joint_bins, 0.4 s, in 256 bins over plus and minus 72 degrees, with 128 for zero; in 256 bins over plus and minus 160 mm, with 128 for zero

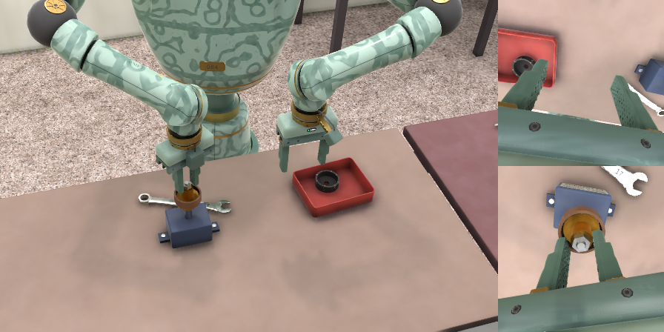R joints 87 13 -109 86 -119 82 11, 446 -32 165, 0 0 -100, -65 76 0, 27. L joints 87 46 -101 110 -127 93 -124, 420 207 217, 0 0 -100, 33 -94 0, 73. Torso joints 440. Base. Camera 1446 101 1192, -72 0 -70, -4 100 3

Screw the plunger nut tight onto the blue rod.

134 126 120 127 138 121 49 63 128 128 128 128 128 128 128 169 128 128 128 128
